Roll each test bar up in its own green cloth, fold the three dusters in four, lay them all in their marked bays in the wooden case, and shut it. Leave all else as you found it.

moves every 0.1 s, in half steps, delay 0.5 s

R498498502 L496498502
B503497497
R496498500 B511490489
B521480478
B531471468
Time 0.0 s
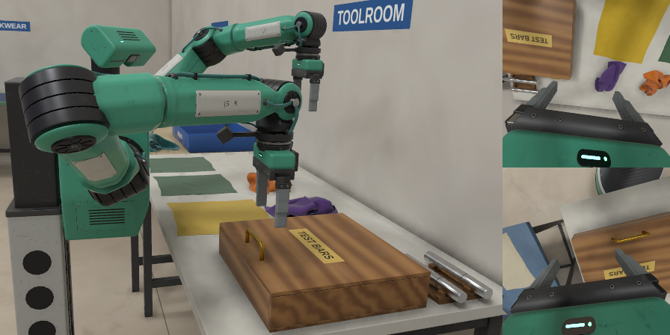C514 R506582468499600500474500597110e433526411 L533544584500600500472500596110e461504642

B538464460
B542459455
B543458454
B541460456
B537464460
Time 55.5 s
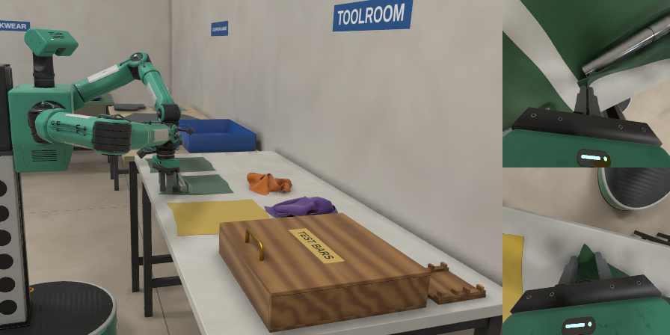C514 R421636672500600500433500574035e399567582 L417626725500600500458500409002e372528796

R494502505500500500495
R492502505
R492502505500498500494
R492502505
R492502505498500500495
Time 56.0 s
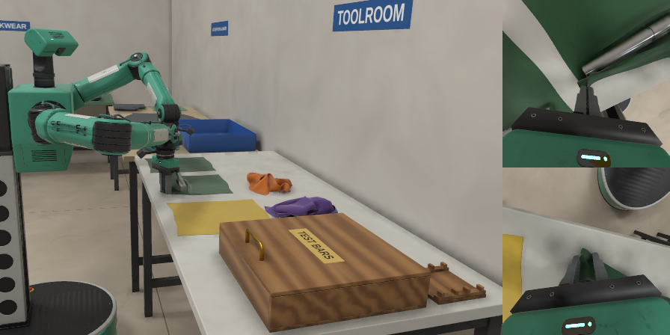C514 R421636672500600501433500574025e399568582 L417626725500600500458500409002e372528796

R493502507
R493502507500500502497
hold
R494502503500500500504
R494502505500500500495
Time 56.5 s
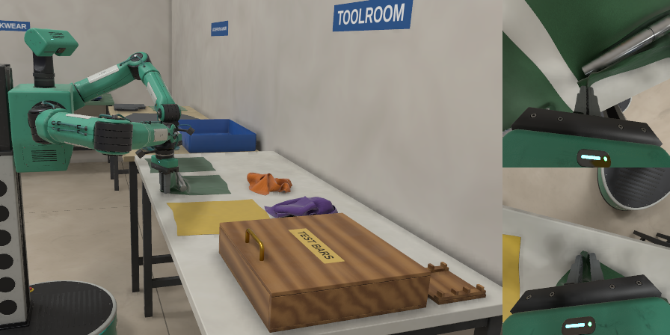C514 R420636673500600500433500574010e400568583 L417626725500600500458500409002e372528796

hold
R494502503
hold
hold
hold
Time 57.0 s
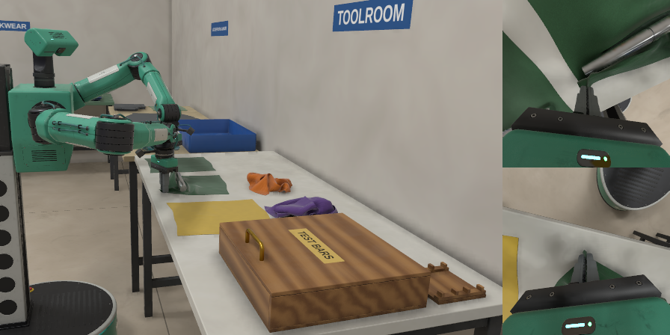C514 R419636674500600500433500574005e400567583 L417626725500600500458500409002e372528796

R502492502
R508482499
R512474499
R514472499
R518472500e502484504
R518474500
R518478500
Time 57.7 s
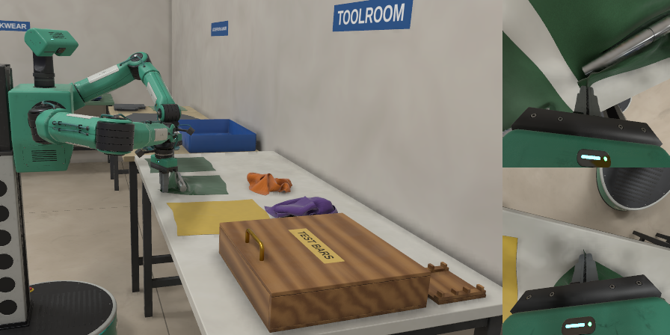C514 R419636674500600500433500574002e401567584 L417626725500600500458500409002e372528796

R518480500
R518484502
R518486502
R518488502
R518490504
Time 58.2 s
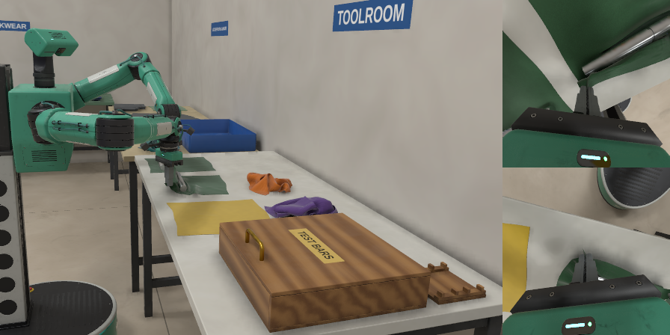C514 R424629674499600500433499574002e401564584 L417626725500600500458500409002e372528796

R519494506 L502498502
R519496506 L506498503
R520498504 L512498505
R520498504 L519498506
R518498504 L523498508
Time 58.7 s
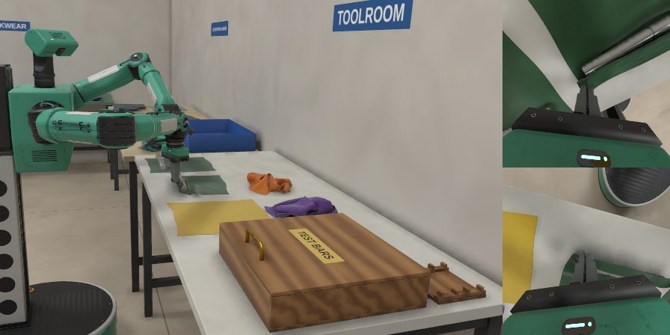C514 R429626674499600500433499574002e402563585 L417626725500600500458500409002e372528796

R515498507 L521498508
R512498505 L517498507
R508498503 L512498505
R504498502 L506498503
hold
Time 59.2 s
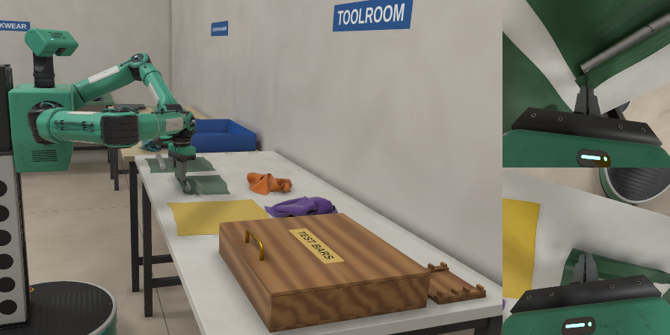C514 R435625675499600500433499574002e404563588 L420626726500600500458500409002e372530796

hold
hold
hold
hold
L498500502
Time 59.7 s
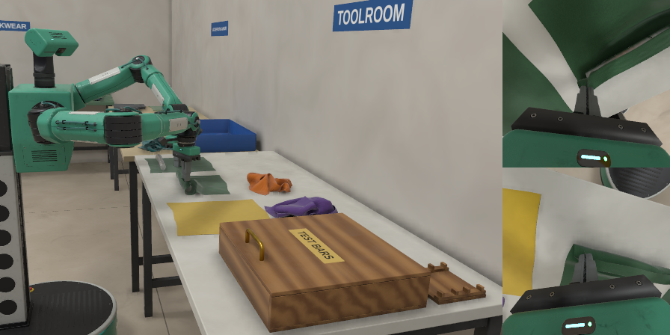C514 R439625676499600500433499574002e405563589 L425626727500600500458500409002e373532795

hold
L498498502
hold
L498498502
hold
R502498502498500504500 L502500504498500504500
R508498503497500508500 L508500503497500510500
R512500505495500512500 L512500505497500514500
R515500507495500514500 L515500507497500514500
R515500507495500516500e521492532 L515498507495500516500
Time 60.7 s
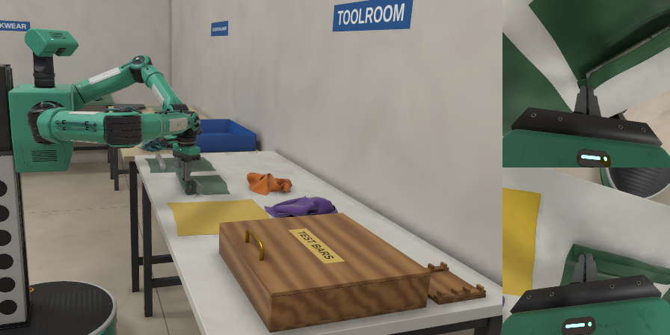C514 R439625676499600500433499574002e405563589 L425626727500600500458500409002e373532795

R515498507495500516500e521496532 L514498505493500517500
R514498505495500516500e521500534 L514500505495500516500
R514502505496500518500 L514502505496500518500
R512502503496500518500 L512502505496500518500
R510504505494500519500 L510506505494500519500
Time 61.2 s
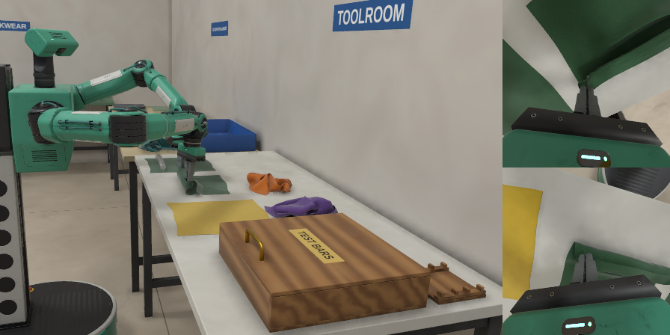C514 R442626677491600498433496574002e408563593 L428626728491600498458495409002e375537795

R510508505494500519500 L510510505494500521500
R510512505494500521500 L510512505494500521500
R510514503494500521500 L510514505496500520500
R508514503496500518500 L509512505496500518500
R506510503495500514500 L506510503495500514500
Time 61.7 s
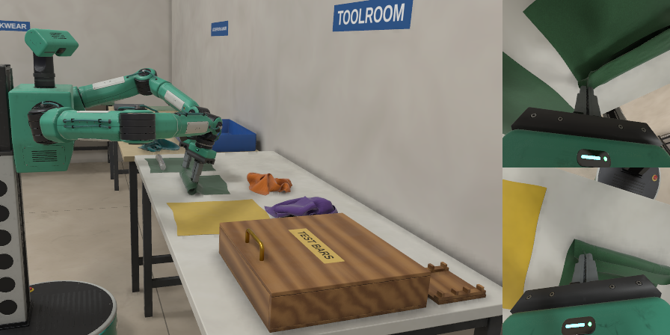C514 R446626678474596494435487575002e413563601 L432627729474596493460483410002e379546793

R504506504497500510500 L504508504497500510500
R500502502499498506500 L500504502499500506500
hold
R498498500500500500500
hold
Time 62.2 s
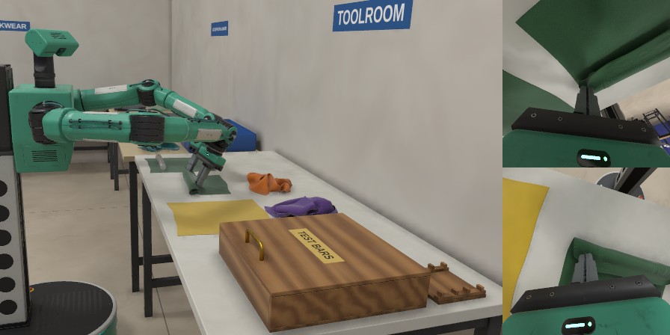C514 R450630679456589489438479576002e418566611 L436630730457589488464471411002e383558787

hold
R498496500500500500510 L498500502500500500510
R498496500500500500507 L498500502500500500507
hold
L496498500
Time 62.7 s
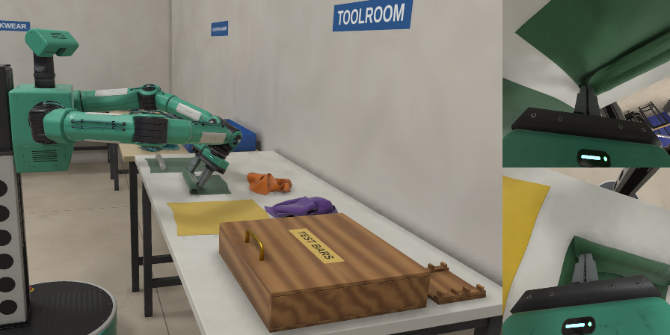C514 R451631679452587487439477576002e419568614 L437631730452587487466468412002e384561784

hold
hold
R498498502500500500510 L498498502500500500510
hold
hold
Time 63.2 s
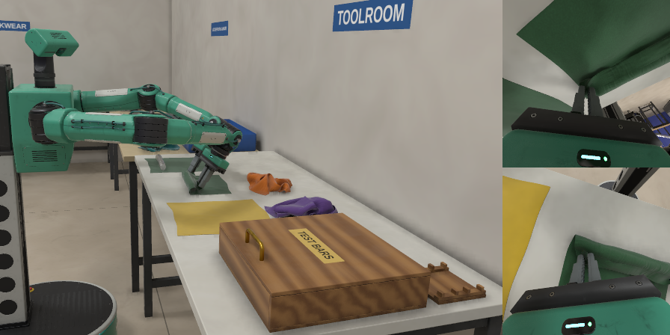C514 R451631679451587488439477576008e419568614 L437632731452587487466468412008e384562784

L496498500
hold
hold
R498498500
hold
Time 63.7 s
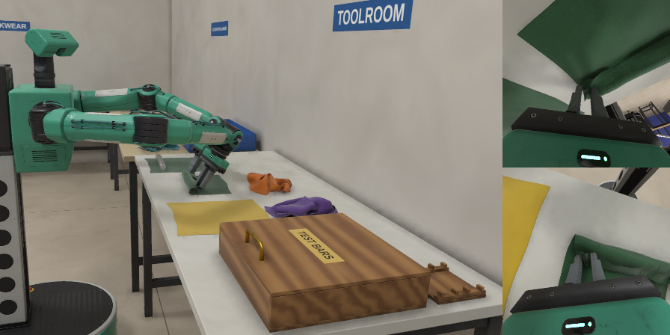C514 R451631679451586488439477576018e419568614 L437632731452587487466468412018e384562784

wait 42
R498498500498500500508 L498498500500500500508
L498498502
R502496502500500498500 L500496502500500498510
R506490503 L505492506
R512484505502502496503 L511486507500502496500
R516478505501502492500 L517480511501504494500
R518474504499504490500 L517474513501504490500
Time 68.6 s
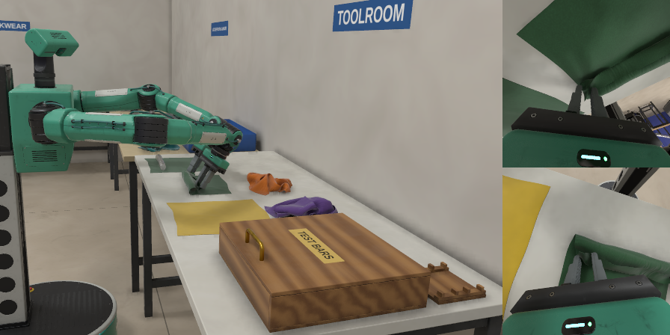C514 R451631679451586487439477576026e419568614 L437632731452587487466468412018e384562783

R514474505501504490500 L513474513501502488500
R509476505501506488506e498484498 L505474514501506488503
R503476506501510486500e495480492 L497476512501510488500
R499476508501514484505 L491476513501516486500
R495478510500516482500 L489478517498520482500
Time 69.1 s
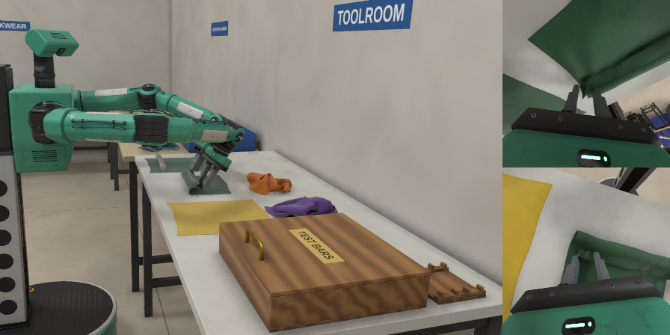C514 R454629680454588488439478576029e419567615 L440629732454588488464469412028e384561782

R493478515500520480505 L486478521498524478500e483456536
R491478517502522478500 L484478526500526476500e477452540
R491476517502522476505 L482476524502526474500e476456542
R491478517502524474500 L482478522500526474500
R491480517502524476505 L484480522500526476500
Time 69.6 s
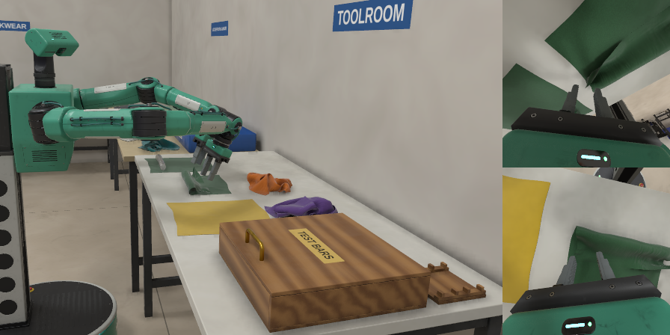C514 R457623681464593492443485581040e418562613 L442623735463593492454475415031e382553787

R491482517502520478500 L484482520500524478500
R493484515500516482505 L485484515500522482500
R495486510501514486500 L489486513501516486500
R495490509501510490500 L491490509499510490500
R496494504 L494494505499506494500
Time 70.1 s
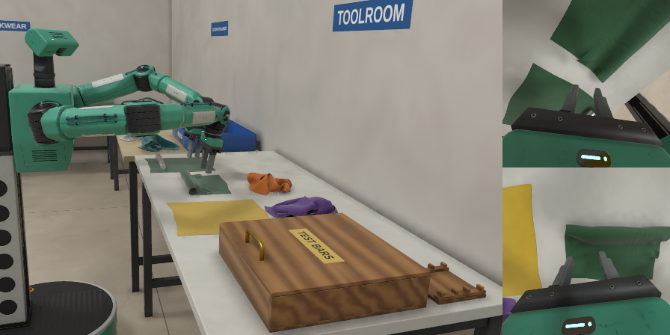C514 R455617685484599498458495591050e415557607 L438618741484599498431488429031e376541799

hold
hold
hold
R469512515500500500517
R441528531500502498533
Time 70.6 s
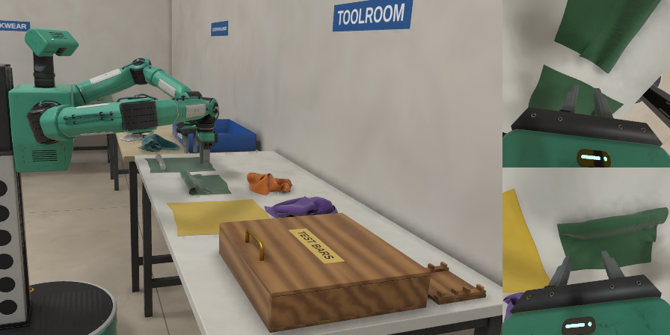C514 R454614688499600500472499596060e413555604 L435614744500600500418500442031e370535807

R422538543e510506517
R416542546500500500523e512506523
R427540539
R446536529
R473528516
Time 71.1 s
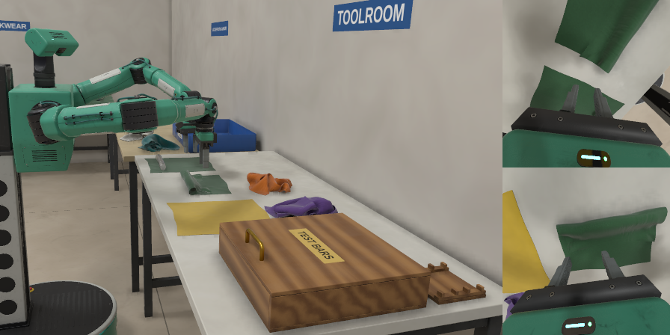C514 R452615689499600500472499596066e413555604 L435614745500600500418500443031e370534808

R495522507
R504516504
R506510503
R510504503
R514498505
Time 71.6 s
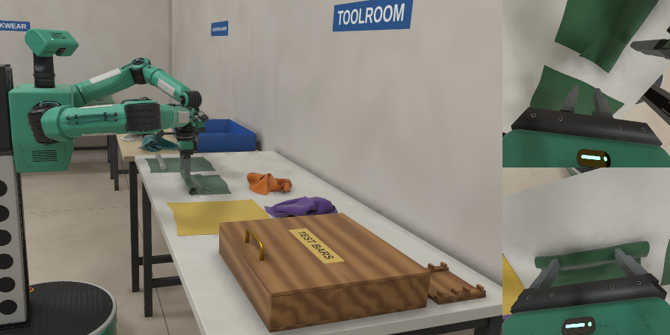C514 R434626699500600500473500596110e416558608 L435614745500600500418500443031e370534808

R517496507
R519496506500502500500
R519498506
R519498506
R519500506
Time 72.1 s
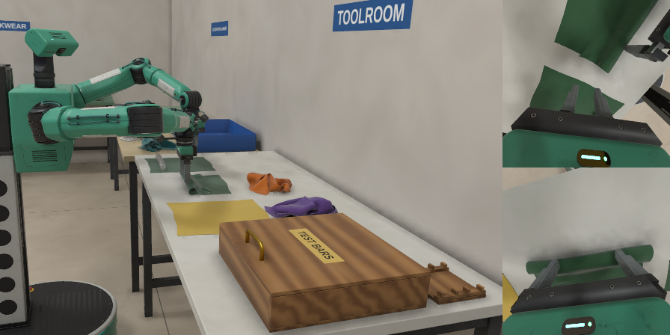C514 R435630700500600500473500596110e416560610 L435614745500600500418500443031e370534807

R519500508e505496514
R519500508
R519500508
R519500506
R519500506
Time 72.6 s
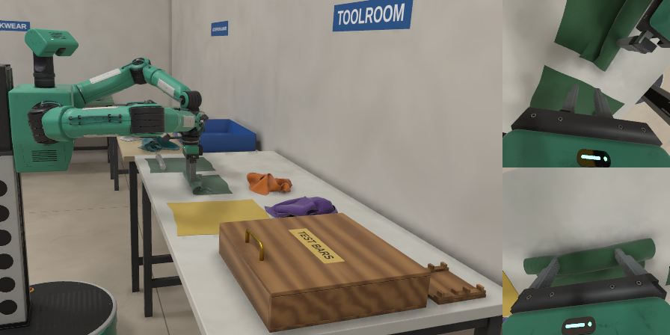C514 R440629701500600500473500596110e418560612 L435614745500600500418500443031e370534807

R517500507
R517502507
R517504507
R516506505
R516506505
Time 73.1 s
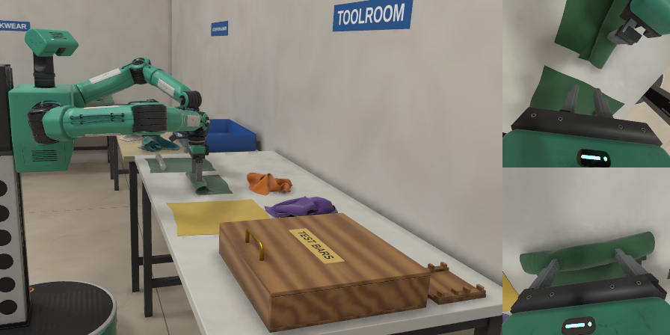C514 R446629703500600500474500596110e419559615 L435614745500600500418500443031e370534807

R514506505
hold
R500498502
R498496502
hold
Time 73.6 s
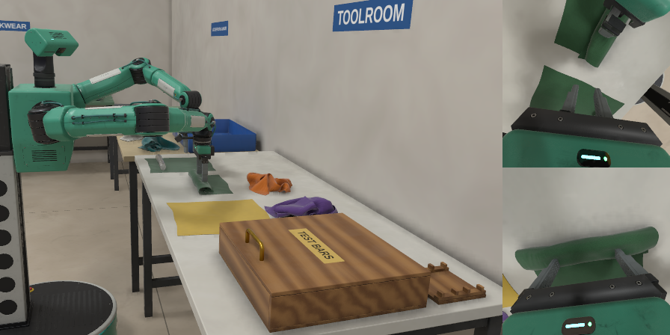C514 R451630705500600500473500596110e420560618 L435614745500600500418500443031e370534807

hold
hold
R498492500
R500486502
R500482502
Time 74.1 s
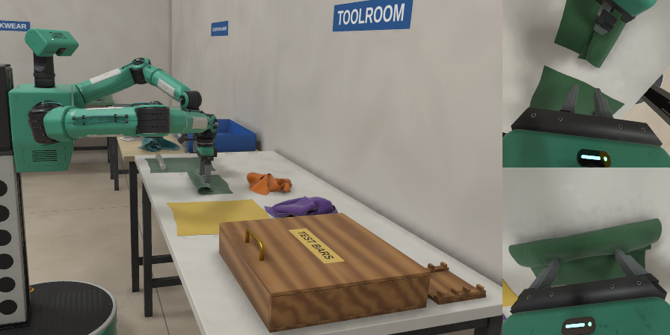C514 R453631705500600500473500596110e420561619 L435614745500600500418500443031e370534807

R498482502
R488480497
R473480494
R463482491e493486485
R459486490
R463496491
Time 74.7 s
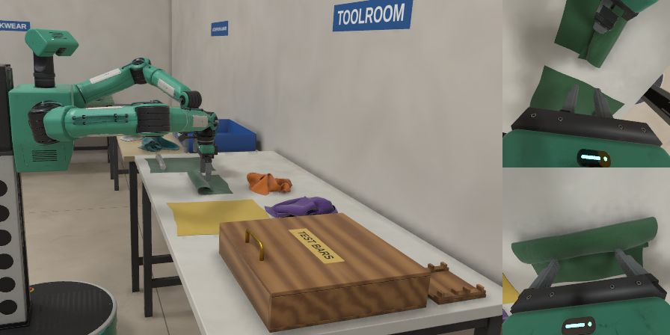C514 R454629705500600500473500596110e420560619 L435614745500600500418500443031e370534807

R469504495
R476508496
R482508498
R488504499
hold
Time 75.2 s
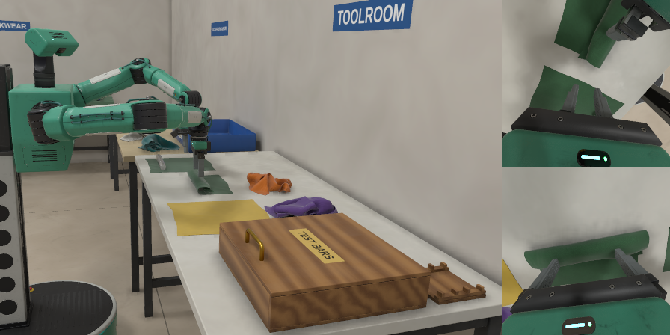C514 R446625703500600500473500596110e418557615 L435614745500600500418500443031e370534807

hold
hold
hold
hold
R498498502
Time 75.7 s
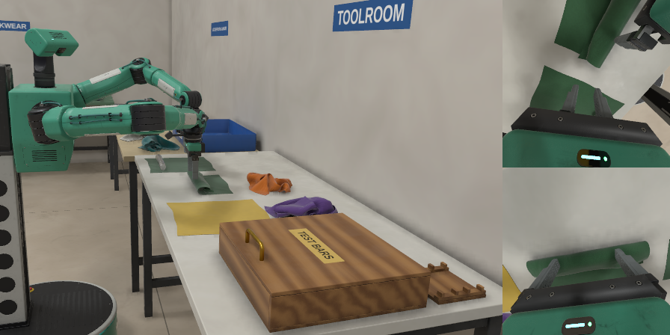C514 R442627702500600500474500596110e418558613 L435614745500600500418500443031e370534807

hold
hold
hold
R500504502
R500510502
R498512500
R498510500
R498506500
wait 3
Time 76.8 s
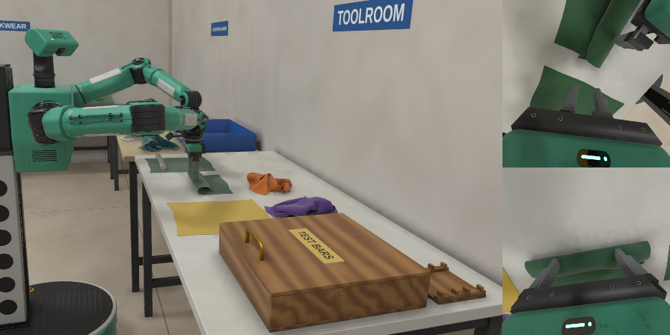C514 R442628702500600500473500596110e418559613 L435614745500600500418500443031e370534807

hold
R498502502
R504502504
R512502505
R519502506
R521504506
R521504506
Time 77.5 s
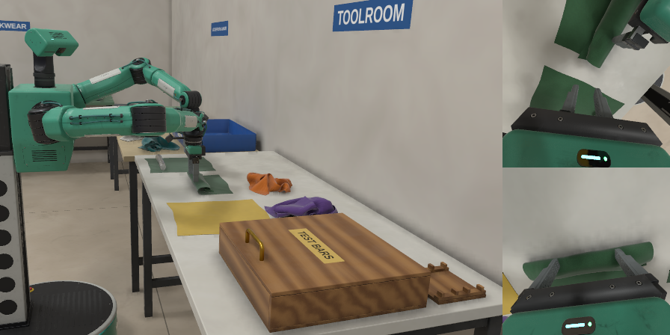C514 R442630702500600500474500596110e418560613 L435614745500600500418500443031e370534807

R519504506
R519504506
R519506506
R519506506e505500516
R517508507
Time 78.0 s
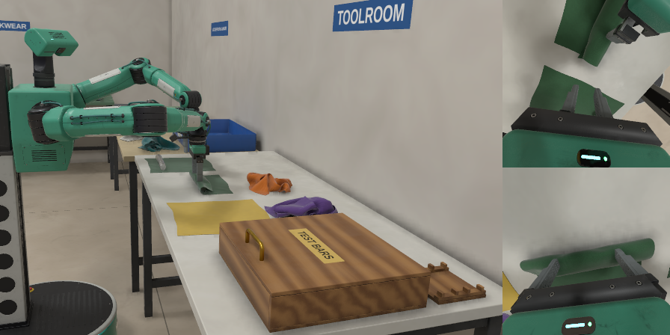C514 R446629704500600500474500596110e419560615 L435614745500600500418500443031e370534807

R517510507
R516512505
R514514505
R512516505
R508516503
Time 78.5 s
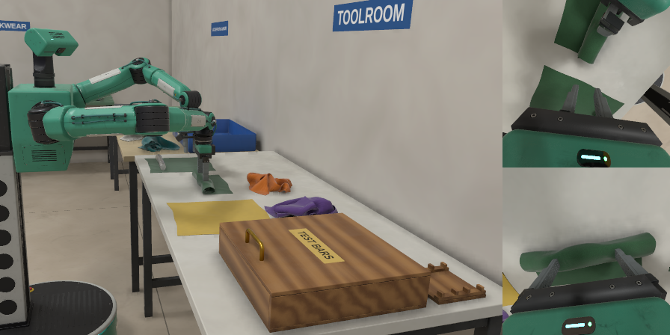C514 R452629705500600500474500596110e420560618 L435614745500600500418500443031e370534807

hold
hold
hold
hold
hold
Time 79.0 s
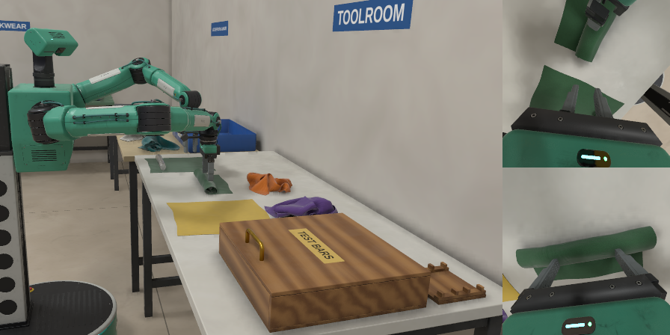C514 R456629706500600500474500596110e421560621 L435614745500600500418500443031e370534807

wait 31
R496508500
R500502500
R506502501
R510502505
R512504505
R514504505
R514506505
R512506505
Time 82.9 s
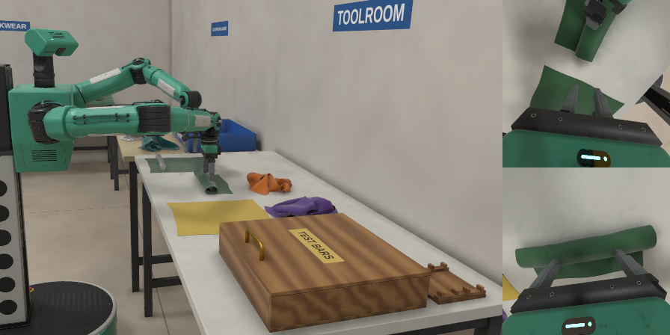C514 R457629707500600500473500596110e421560621 L435614745500600500418500443031e370534807

hold
hold
hold
R500484502
R500470502
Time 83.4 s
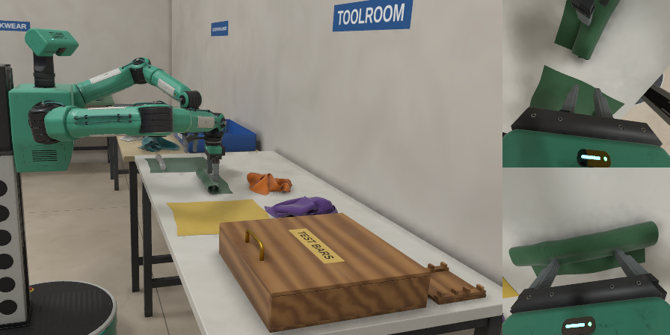C514 R461630708500600500473499596110e422562624 L435614745500600500418500443031e370534807

R482466498e495480494
R459472490
R447490487
R449506487
R469518493
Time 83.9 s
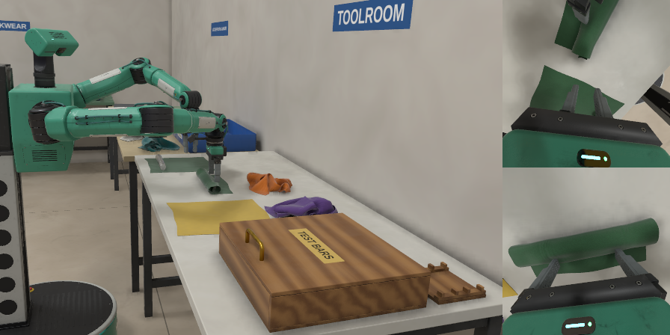C514 R462630708500600500474500596110e422562624 L435614745500600500418500443031e370534807

R492518499
R502516504
R504512504
R510504505
R517496507
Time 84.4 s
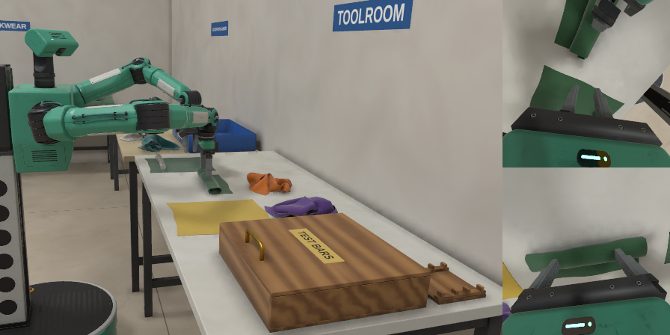C514 R453626705500600500473500596110e420559619 L435614745500600500418500443031e370534807

R523494508
R525498508
R523500508
R523498508e506498522
R525498508
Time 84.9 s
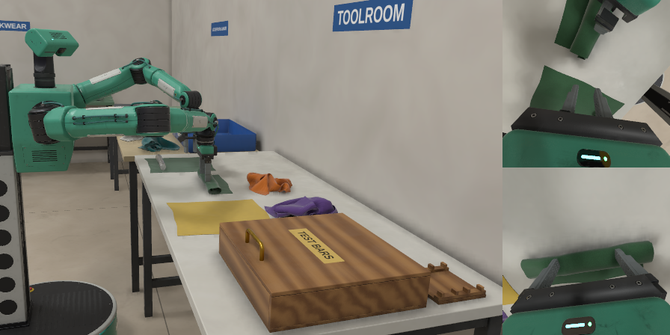C514 R454630706500600500473500596110e420561619 L435614745500600500418500443031e370534807

R525498508
R523500508
R523500508
R523500508
R521502508
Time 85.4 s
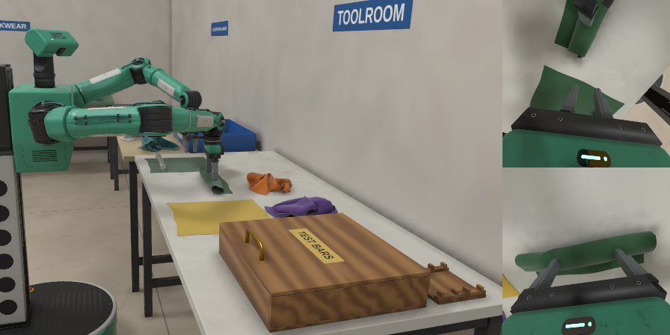C514 R460629707500600500473500596110e422561623 L435614745500600500418500443031e370534807

R519504506
R518506504
R510502503
hold
hold
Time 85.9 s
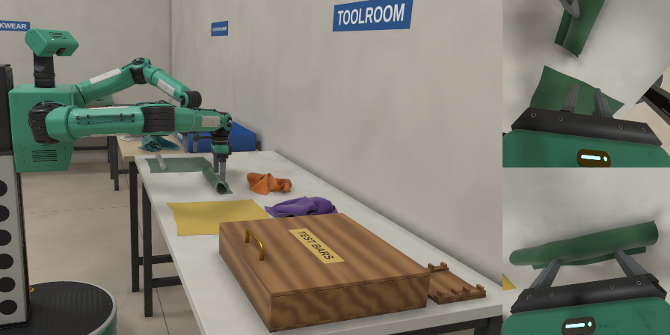C514 R467630709500600500474500596110e423562628 L435614745500600500418500443031e370534807

hold
R500484502
R496472500
R467464493e495478484
R434468484e489476463
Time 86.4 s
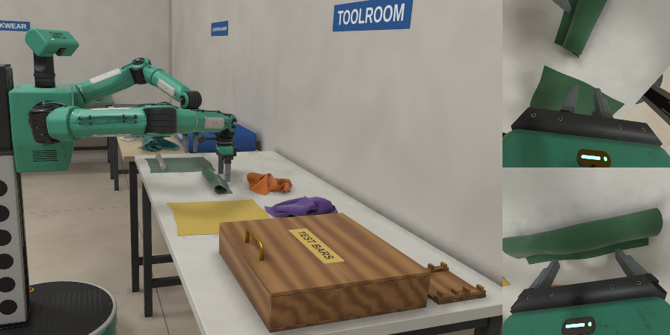C514 R471631711500600500473500596110e424563631 L435614745500600500418500443031e370534807

R418488479e486488451
R420510479
R451520488
R484522497
R500520502
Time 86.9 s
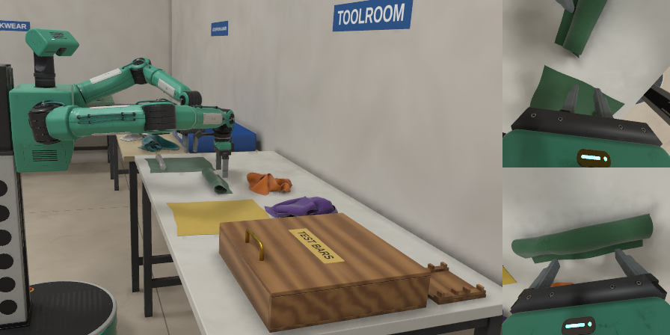C514 R467626710500600500473500596110e423560629 L435614745500600500418500443031e370534808

R504514504
R510506503
R516500505
R519498508
R521498508
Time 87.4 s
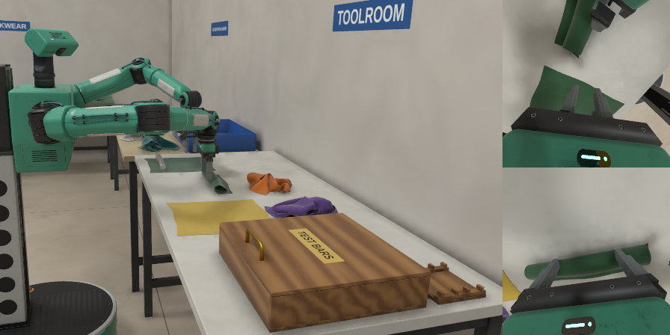C514 R455629706500600500473500596110e420560620 L435614745500600500418500443031e370534807

R521498508
R521498506
R521500506
R521502508
R523504508e506502524
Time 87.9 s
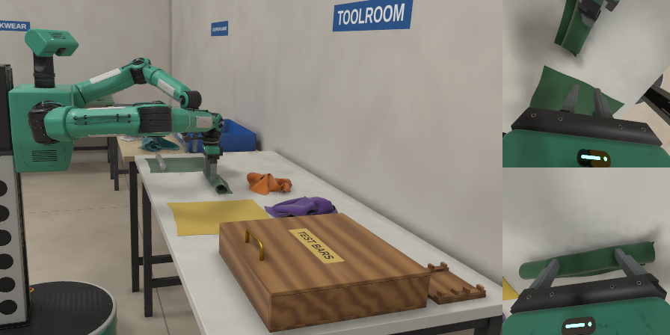C514 R459630707500600500473500596110e421561622 L435614745500600500418500443031e370534807

R523506506e506502524
R521508506e506508522
R521508506e506506524
R521510506e506510524
R520512504e506514522
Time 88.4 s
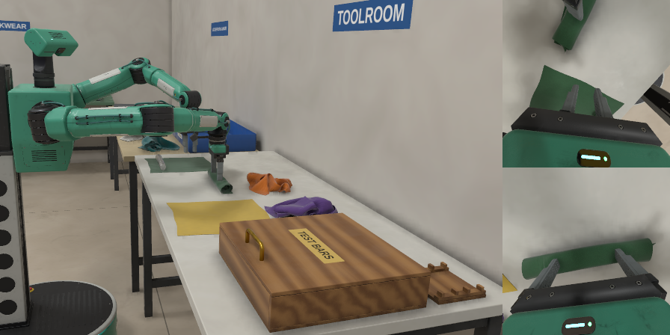C514 R465629709500600500474500596110e422562626 L435614745500600500418500443031e370534807

R520514504e506512524
R518516504
R510518503
R502518500
hold
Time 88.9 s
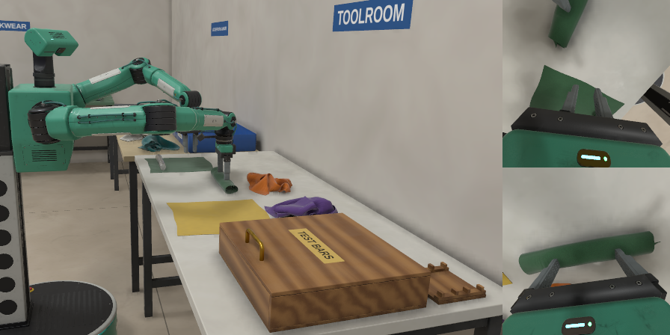C514 R472629711500600500474500596110e423561631 L435614745500600500418500443031e370534807

hold
R500512500
R504506502
R510506503
R514506503
